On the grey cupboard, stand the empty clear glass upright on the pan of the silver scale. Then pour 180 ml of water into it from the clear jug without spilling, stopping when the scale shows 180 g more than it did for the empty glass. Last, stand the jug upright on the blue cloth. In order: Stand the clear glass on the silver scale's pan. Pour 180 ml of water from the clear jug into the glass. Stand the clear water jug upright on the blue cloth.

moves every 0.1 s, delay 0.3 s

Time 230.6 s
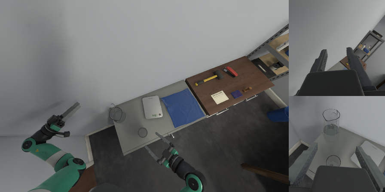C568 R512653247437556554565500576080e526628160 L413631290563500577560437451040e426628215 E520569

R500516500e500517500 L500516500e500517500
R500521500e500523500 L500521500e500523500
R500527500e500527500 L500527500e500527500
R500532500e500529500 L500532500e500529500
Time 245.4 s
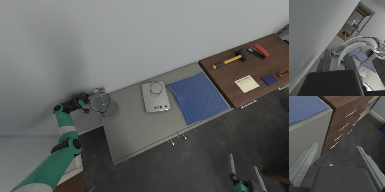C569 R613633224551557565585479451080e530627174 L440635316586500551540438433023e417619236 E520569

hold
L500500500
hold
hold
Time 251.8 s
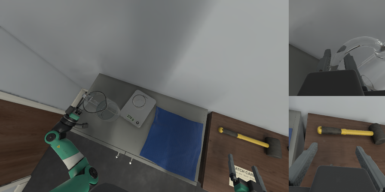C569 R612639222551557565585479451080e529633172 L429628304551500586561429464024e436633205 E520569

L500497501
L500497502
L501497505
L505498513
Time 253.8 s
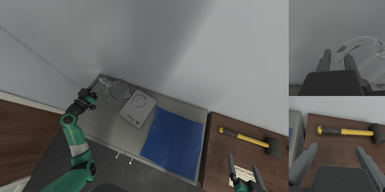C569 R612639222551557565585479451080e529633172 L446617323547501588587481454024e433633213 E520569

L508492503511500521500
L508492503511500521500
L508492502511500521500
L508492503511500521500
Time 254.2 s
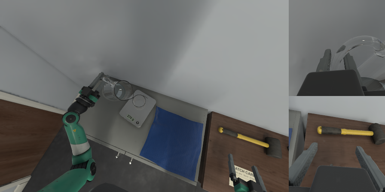C569 R612639222551557565585479451080e529633172 L449615325547501588588507453023e433633214 E520569

L509492503511500522500
L510493503511500522500
L511493503511500521500
L511493502510500519500
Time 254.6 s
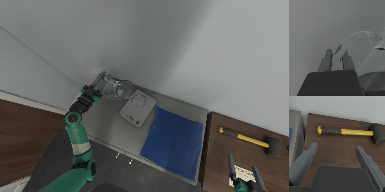C569 R612639222551557565585479451080e529633172 L451613325546501589584533456018e433633214 E520569

L510494502509501516500
L508494502506500512500
L505496502504500507500
hold
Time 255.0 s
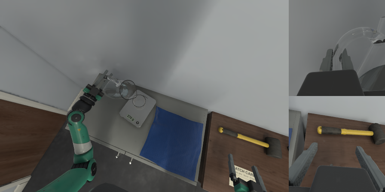C569 R612639222551557565585479451080e529633172 L455612326546501589574555461015e433633215 E520569

L501497501501500502500
hold
hold
L500497501500500501500
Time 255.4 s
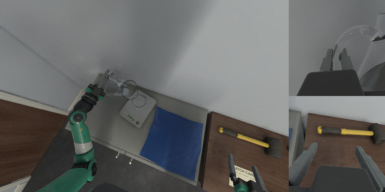C569 R612639222551557565585479451080e529633172 L457611326546500589568564464014e434633215 E520569

hold
L500498501501500501500
hold
hold
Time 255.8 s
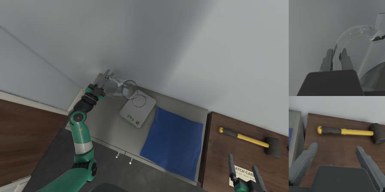C569 R612639222551557565585479451080e529633172 L457611326546501589567565465014e434633215 E520569

hold
hold
hold
hold
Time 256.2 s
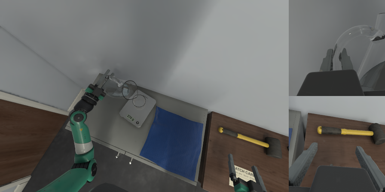C569 R612639222551557565585479451080e529633172 L457611326546500589566566465014e434633215 E520569

L499497502
hold
hold
hold
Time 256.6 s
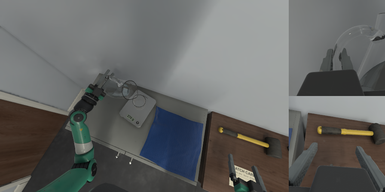C569 R612639222551557565585479451080e529633172 L457611326546500589566566465014e434633215 E520569

hold
L501496500501500502500
L501495498502500505500
L503495497503500507500
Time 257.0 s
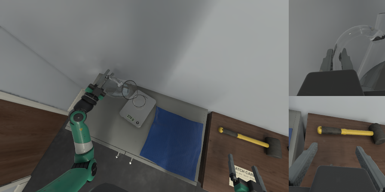C569 R612639222551557565585479451080e529633172 L456611326546500589566566465014e434633215 E520569

L504495497504500507500
L506495497504501507500
L507494497504501507500
L507493497504500508500
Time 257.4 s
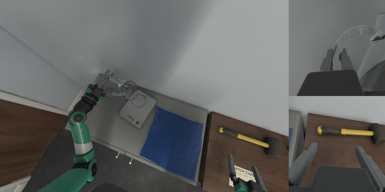C569 R612639222551557565585479451080e529633172 L457611325546501589563570467014e434633214 E520569

L507491497504500508500
L508490497504500508500
L508488497504500508500
L508487497505500508500
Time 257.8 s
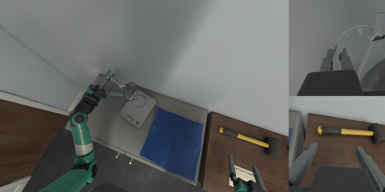C569 R612639222551557565585479451080e529633172 L459610324546500589557577470014e434633214 E520569

L508488497505500508500
L506490498
hold
hold
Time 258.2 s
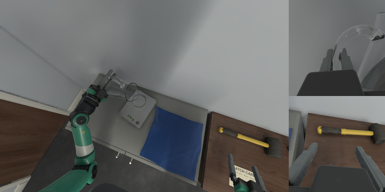C569 R612639222551557565585479451080e529633172 L461607323546500589550582474014e434633213 E520569

hold
hold
L500497501500500501500
hold
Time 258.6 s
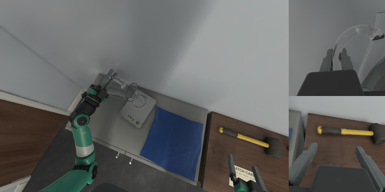C569 R612639222551557565585479451080e529633172 L463606322546500589547585475014e434633213 E520569

hold
L501495500501500503500
L504492498503500505500
L505491498503500506500
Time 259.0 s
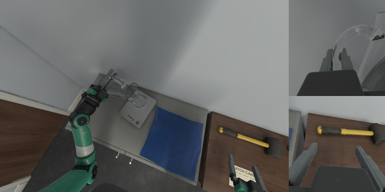C569 R612639222551557565585479451080e529633172 L463606322546500589547585475014e434633213 E520569

hold
hold
hold
hold
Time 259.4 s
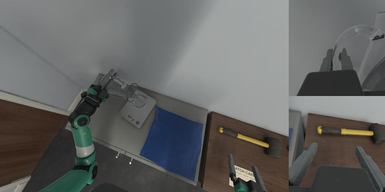C569 R612639222551557565585479451080e529633172 L464604322546500589544587477014e435633213 E520569

hold
hold
L501496500501500502500
L502495500
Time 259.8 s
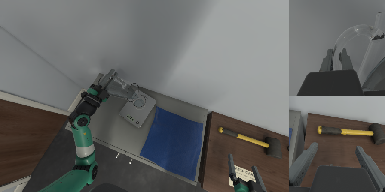C569 R612639222551557565585479451080e529633172 L464604321546500589543588477014e435633213 E520569

L502495500501500503500
L502496500
hold
L500497501501500501500
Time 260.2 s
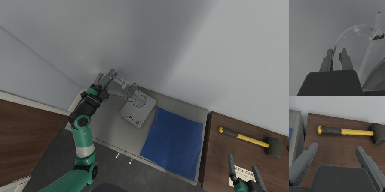C569 R612639222551557565585479451080e529633172 L464604321546501589542588478014e435633213 E520569

hold
hold
hold
hold
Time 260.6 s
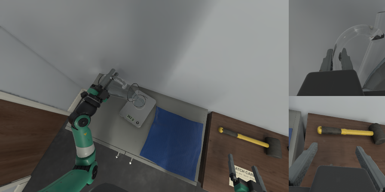C569 R612639222551557565585479451080e529633172 L465603321546500589541589478014e435633213 E520569

hold
hold
hold
hold
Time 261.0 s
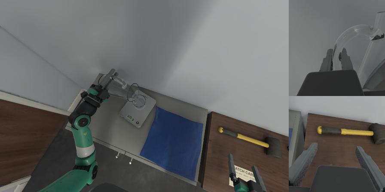C569 R612639222551557565585479451080e529633172 L465603321546500589541589478014e435633213 E520569

hold
hold
hold
hold
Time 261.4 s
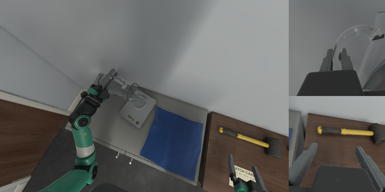C569 R612639222551557565585479451080e529633172 L465603321546500589541589478014e435633213 E520569

hold
hold
hold
hold
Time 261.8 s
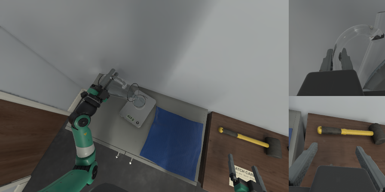C569 R612639222551557565585479451080e529633172 L465603321546500589541589478014e435633213 E520569

hold
hold
hold
hold
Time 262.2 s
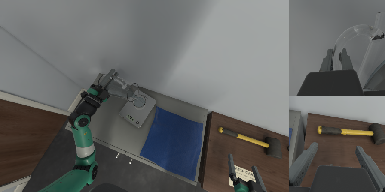C569 R612639222551557565585479451080e529633172 L465603321546500589541589478014e435633213 E520569

hold
hold
L499498501500500500500
L496501502499500498500
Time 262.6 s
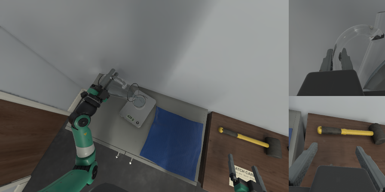C569 R612639222551557565585479451080e529633172 L465603321546500589541589478014e435633213 E520569

L493505504497500495500
L489509506495500492500
L487512507494500490500
L487512507494500489500
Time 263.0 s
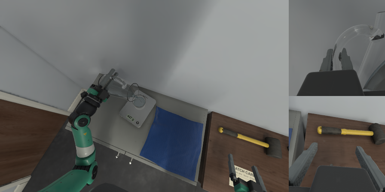C569 R612639222551557565585479451080e529633172 L464604321546500589542588478014e435633213 E520569

L488511507495500490500
L491507505496499493500
hold
hold
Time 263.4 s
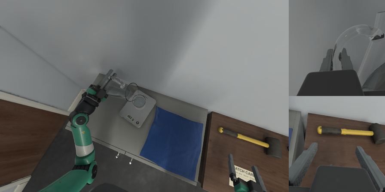C569 R612639222551557565585479451080e529633172 L461608323547500588551581473014e434633213 E520569

hold
L500498501
hold
hold
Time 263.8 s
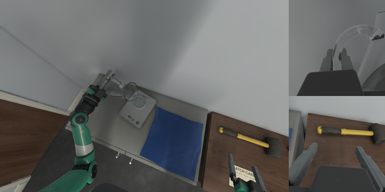C569 R612639222551557565585479451080e529633172 L459609324546500589555578471014e434633213 E520569

hold
L500498501499501499500
hold
hold
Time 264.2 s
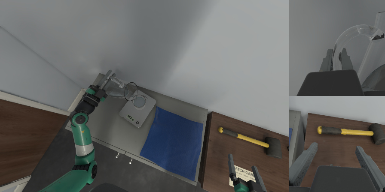C569 R612639222551557565585479451080e529633172 L459610324546500589555578471014e434633213 E520569

L499497501500500500500
hold
hold
hold
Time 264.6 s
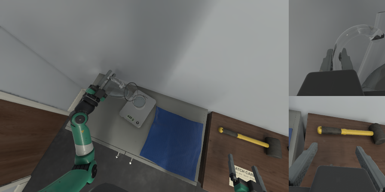C569 R612639222551557565585479451080e529633172 L459610324547501588556577470014e434633213 E520569

hold
hold
hold
hold
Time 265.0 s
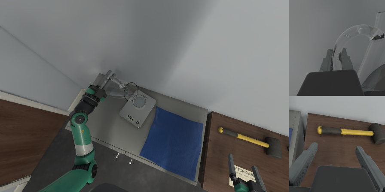C569 R612639222551557565585479451080e529633172 L459610324546500589556578470014e434633213 E520569

hold
L500498501500500499500
L500498501499500498500
L500498500497500495500
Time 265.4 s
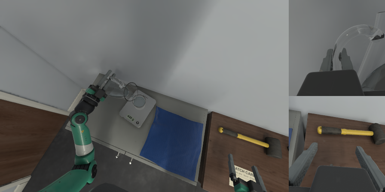C569 R612639222551557565585479451080e529633172 L459610324546500589556578470014e434633213 E520569

L499498498495500491500
L497497491492501486500
L495498482491502482500
L493500468489505480500
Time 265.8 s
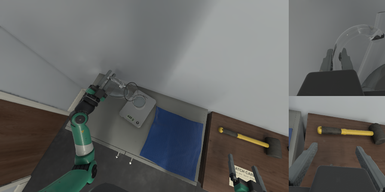C569 R612639222551557565585479451080e529633172 L459610324546501589558576469014e434633213 E520569

L491503458488506479500
L492505452488508478500
L495506452487509478500
L499507457487509478500
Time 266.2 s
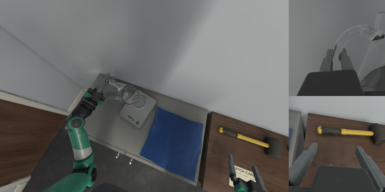C569 R612639222551557565585479451080e529633172 L458610318549501587569561461014e434633210 E520569

L502507463486509478500
L504508469485508478500
L505508473484508478500
L507508475483508478500
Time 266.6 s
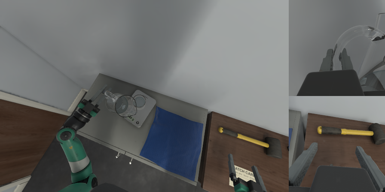C569 R612639222551557565585479451080e529633172 L456612304557500582576540448014e437633199 E520569

L509509476482509479500
L512509477481509479500
L514510477481509479500
L517511478481510480500
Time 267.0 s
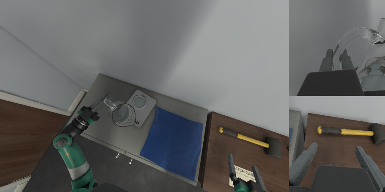C569 R612639222551557565585479451080e529633172 L457615295563500578577516438016e440632194 E520569

L519511478481510480500
L522512478480511481500
L525512478479512482500
L530512478479513483500
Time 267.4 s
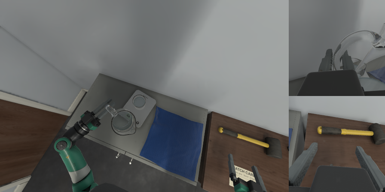C569 R612639222551557565585479451080e529633172 L462619288570500571571490430018e442631191 E520569

L533512479479513484500
L538513479479514485500
L542513479479514486500
L549512480479516487500
